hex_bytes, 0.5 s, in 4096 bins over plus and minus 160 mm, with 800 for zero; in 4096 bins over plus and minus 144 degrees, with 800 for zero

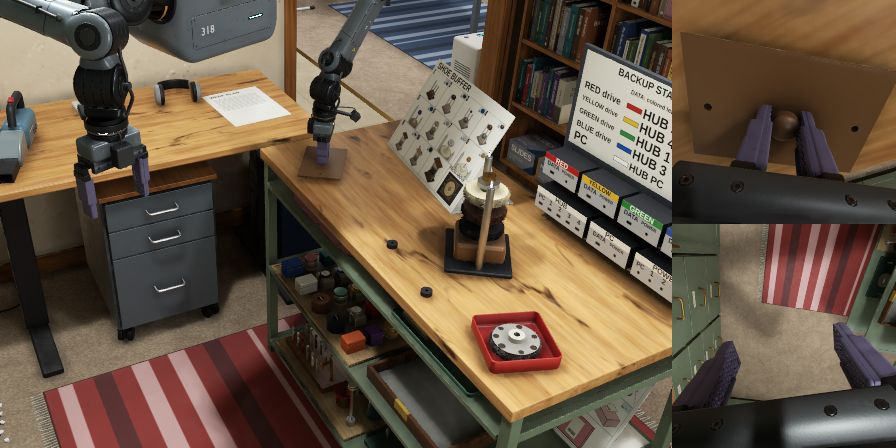R -353 704 1162, 0 100 0, 67 0 74, 94. L -2 1070 2027, 0 100 0, -13 0 -99, 27. Base. Camera 1099, 2 54 84, 100 -3 0

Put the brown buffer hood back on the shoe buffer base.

800800800800800800000B6BB0F431800800800FFF800800800
